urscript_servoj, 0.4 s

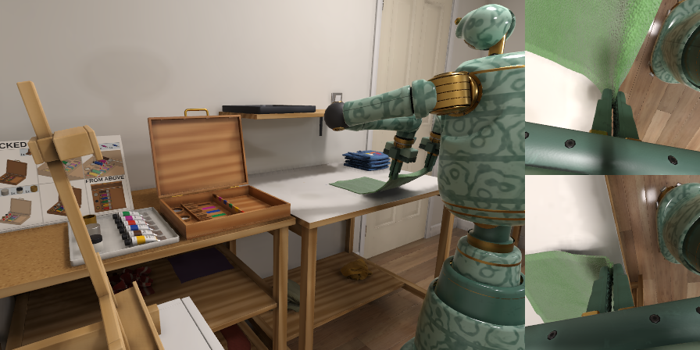R joints 58 40 -75 142 100 -134 51, 319 -139 115, 21 0 -98, -98 0 -21, 5. L joints 85 30 -101 137 95 -111 56, 315 92 113, 21 0 -98, -98 0 -21, 5. Torso joints 331. Base. Camera -443 1143 397, 83 -51 -23, -52 -85 0
servoj([1.0171, 0.7005, -1.3023, 2.4769, 1.7470, -2.3448, 0.8852]) # right
rq_move(244) # right
servoj([1.4772, 0.5165, -1.7602, 2.3966, 1.6566, -1.9341, 0.9694]) # left
rq_move(244) # left
set_torso([0.331])
set_base([0.000, 0.000, 0.0000])

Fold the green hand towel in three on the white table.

servoj([1.0183, 0.7006, -1.3049, 2.4805, 1.7470, -2.3472, 0.8906]) # right
servoj([1.4788, 0.5145, -1.7630, 2.4016, 1.6561, -1.9371, 0.9780]) # left
rq_move(243) # left
set_base([0.033, 0.000, -0.0019])
